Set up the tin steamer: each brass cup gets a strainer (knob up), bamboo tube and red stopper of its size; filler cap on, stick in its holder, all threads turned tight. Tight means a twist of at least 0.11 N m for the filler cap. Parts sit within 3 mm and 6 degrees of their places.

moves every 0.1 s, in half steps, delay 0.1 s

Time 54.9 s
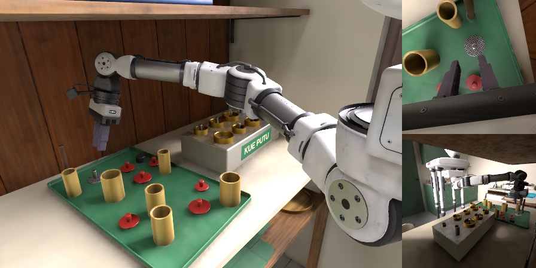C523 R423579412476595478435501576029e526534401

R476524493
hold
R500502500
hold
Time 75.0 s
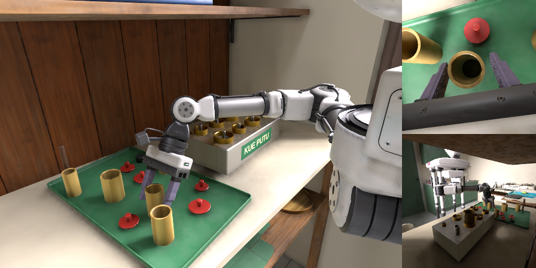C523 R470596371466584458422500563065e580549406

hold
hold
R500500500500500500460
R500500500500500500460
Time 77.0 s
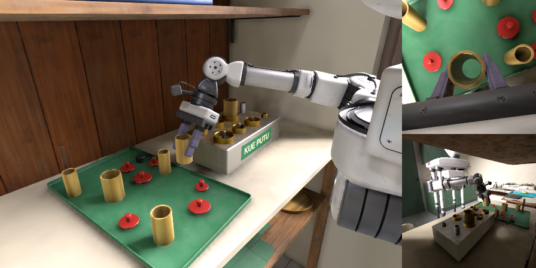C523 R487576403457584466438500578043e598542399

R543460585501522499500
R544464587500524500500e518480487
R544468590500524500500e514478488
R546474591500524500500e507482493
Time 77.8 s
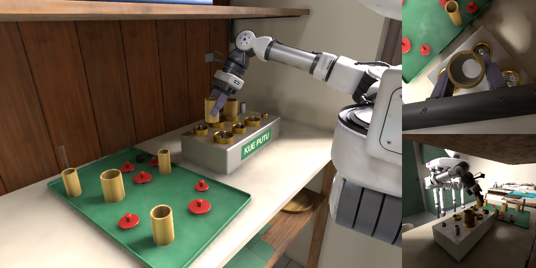C523 R507563442448584482468501595043e603536395

R540496577500516500500
R530506556501512501500
R516516535
R506514517501502499500
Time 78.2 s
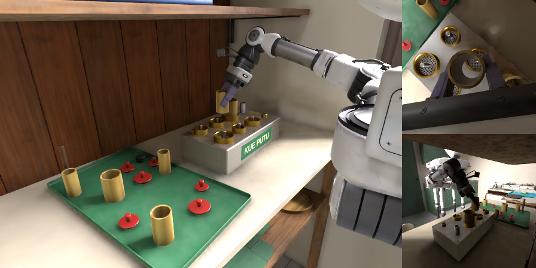C523 R515562459447584488480501598043e600536396

hold
hold
hold
R484504496
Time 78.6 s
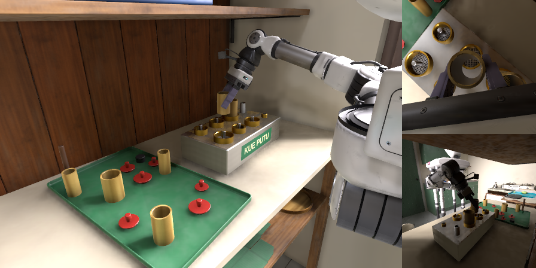C523 R516564461447584489480500598043e600536397

R470510494
R469514492
R477514495
R489518497
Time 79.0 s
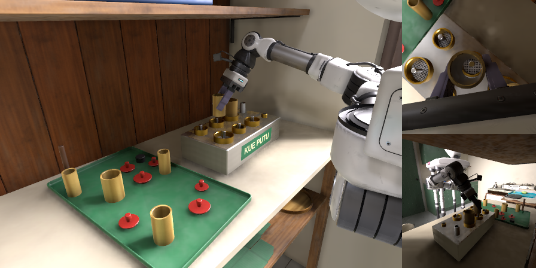C523 R511566460447584489480500598043e598537398

R497524500
R501526501
R500524500e508510497
R500522500e506502497
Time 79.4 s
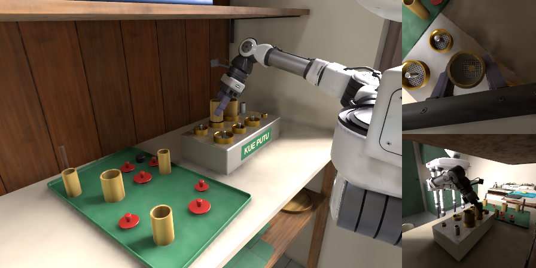C523 R510570460447584489480500598043e598540398

R500518500e506508497
R500512500e501506499
Re501500499
hold
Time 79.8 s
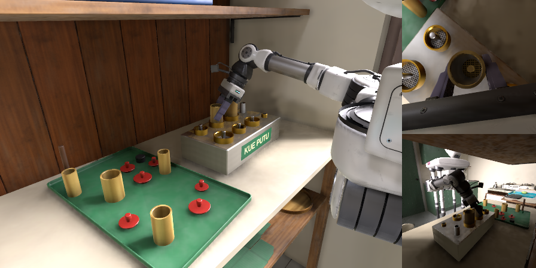C523 R510574459447584489480500598043e599541398

hold
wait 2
R500500500500500500514
hold
hold
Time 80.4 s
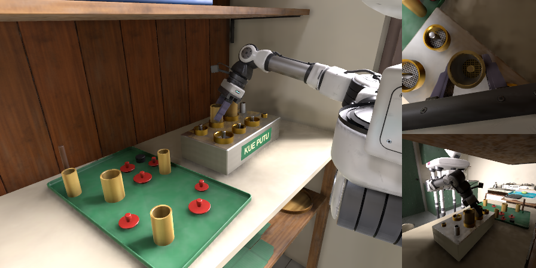C523 R510574459447584489480500598043e599541398

hold
hold
hold
R500488500
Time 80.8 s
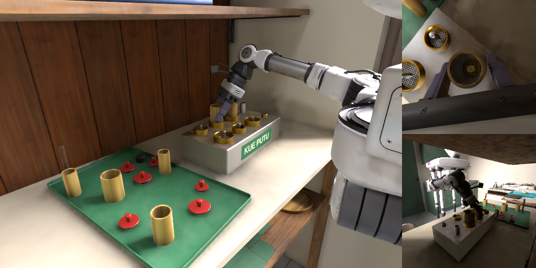C523 R510574459447584489480500598057e599541398

R500466500
R500446500
R500436500
R487448496500498503500
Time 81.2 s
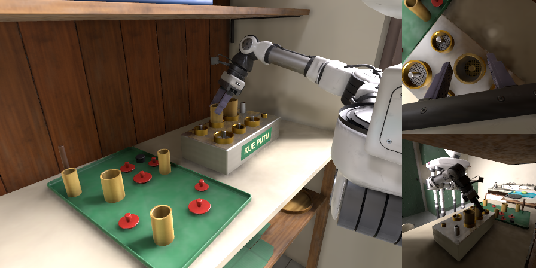C523 R510566460447584489480500598057e598538398

R466474489499494507500e483490506
R450496474497486506500
R438510455499478501500
R435514435500472500500
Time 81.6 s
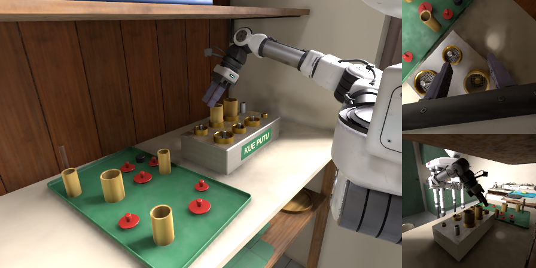C523 R502561455445582485473500596057e594536400

R435508421500472500500e478500509
R436504417501474499500
R434502415503474497500
R432510421503474497500
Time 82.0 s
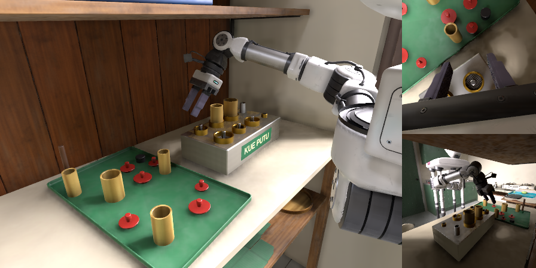C523 R488563438450583475454500589057e589536402

R432526427500476497500e455506515
R438544435500478497500e461510512
R448560447500482500500
R462562461500486500500
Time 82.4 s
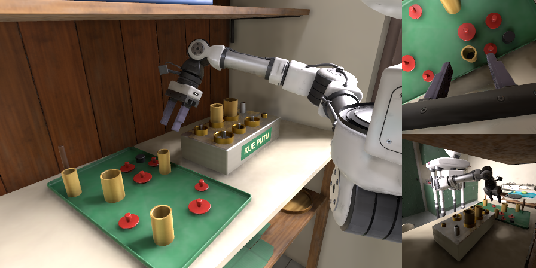C523 R474570423458584467439500579057e580538405

R474548475500490500500
R484528485499494501500
R494512494
hold
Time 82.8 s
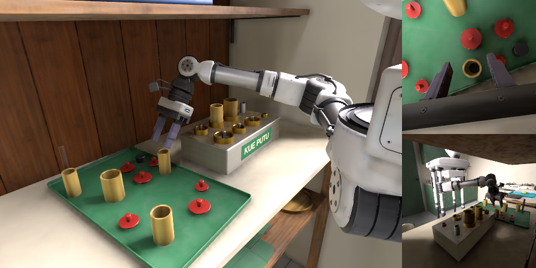C523 R468579418459584464434500575057e576544406

hold
R500500500
R500514500
R500538500
R500554500e506518500
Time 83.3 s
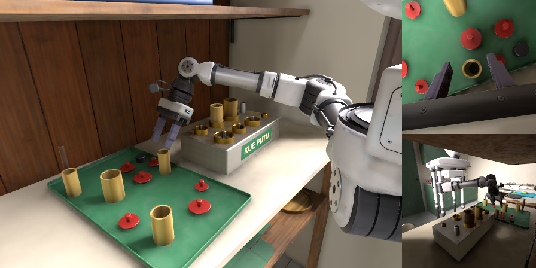C523 R468580418459584464434500575057e576545407

R500554500e504518504
R501550501
R500548503
R499536501
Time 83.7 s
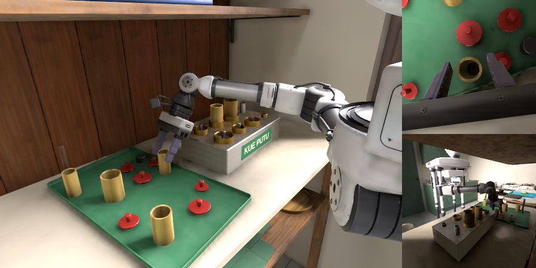C523 R468591418459584464434500575057e577550407

R500516500
hold
hold
hold
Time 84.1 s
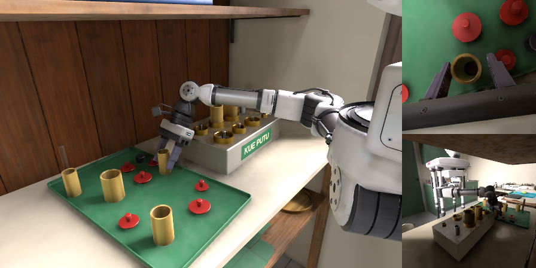C523 R468596418459584464434500575057e577552407

R500500500501500499460
R500500500501500499460
R500500500500500500460
hold
R500500500500500500460
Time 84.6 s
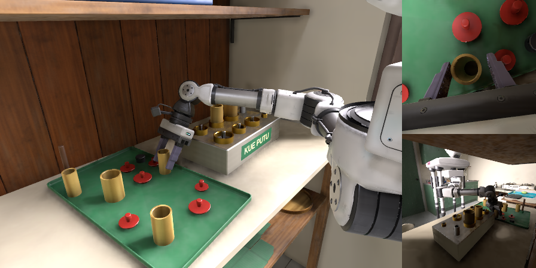C523 R468596418459584465434500575054e577552407

R500498500500500500460
hold
R500500500
R503490500
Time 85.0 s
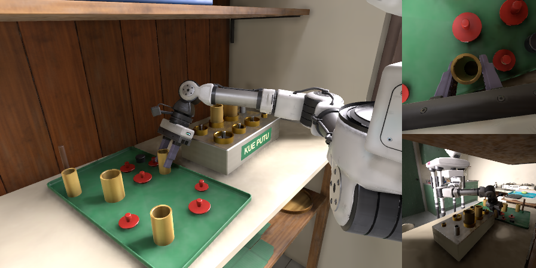C523 R468596418459584464434500575035e577552407

R510470498
R525450499500502500500
R545436502500504500500e541468489
R560428507500508500500e556458482
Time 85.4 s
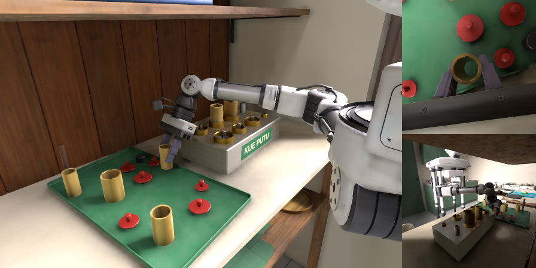C523 R471590418459584465435500576034e579550406

R565426513500512500500
R567430525500516500500
R569436538499520499500
R566444549499524499500
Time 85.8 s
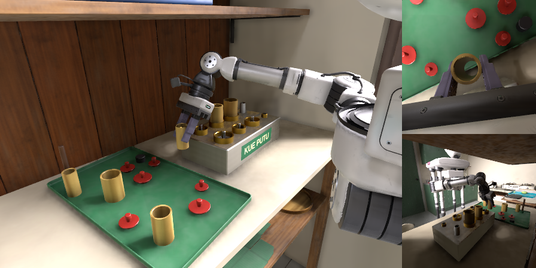C523 R485574421456584469442499581034e591542402

R559450562500526500500e532470481
R551458571500522500500e518474487
R541470575500518500500e500480497
R526488566500514500500
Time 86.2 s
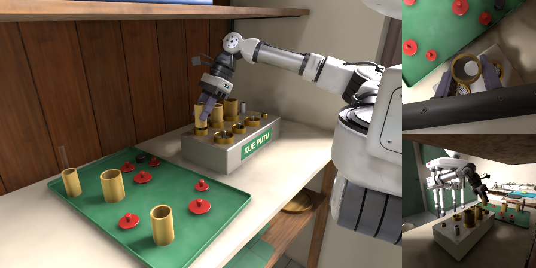C523 R498563434451584477457500590034e598536398

R512508545500510500500
R506516522
R503508508
hold
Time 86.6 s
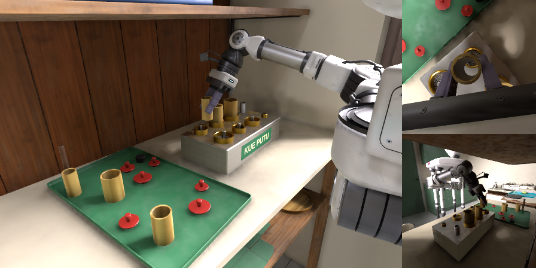C523 R502563445450584480464500593034e597536398

hold
hold
R484506496
R470512491
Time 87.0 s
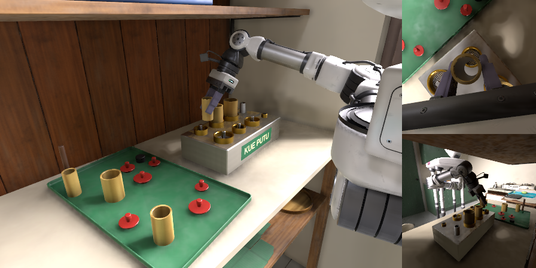C523 R502563445450584480464500593034e597536398

R471514489
R480514492
R490518496
R496524499
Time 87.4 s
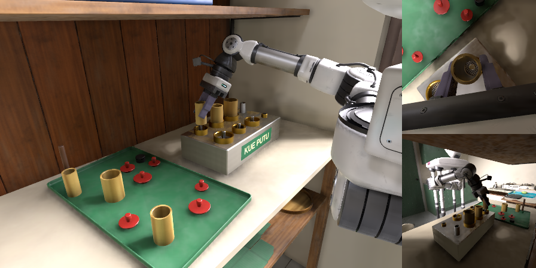C523 R496566443450584480464500593034e595537399

R500526500
R501524501
R501522501
R500520500e506502497
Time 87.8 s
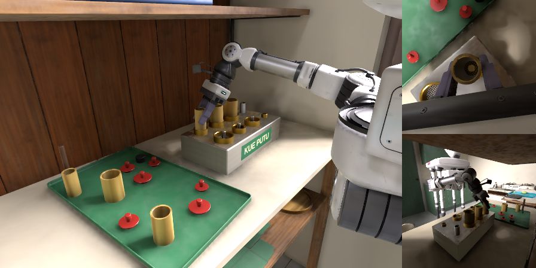C523 R496572443450584480464500593034e595540400

R500512500e506500497
hold
hold
hold
